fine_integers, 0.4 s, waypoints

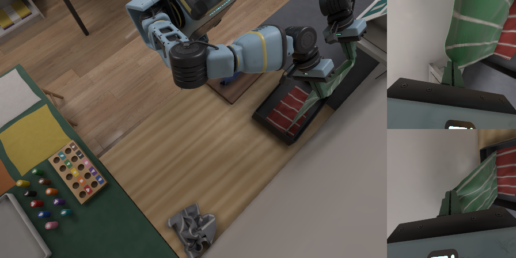R 633 -49 358, 72 14 -68, -69 3 -73, 2. L 616 158 344, 72 12 -68, -69 4 -72, 2. Base. Camera 600 -584 1004, -24 23 -94, 69 72 0
63270,-4939,35844,-17167,16703,-6003,180,61575,15844,34410,-17123,16908,-6078,209,0,0,0

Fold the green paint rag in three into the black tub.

61186,-5081,34559,-17133,16728,-6086,0,59466,15630,33079,-16931,16840,-6195,105,10,-13,0
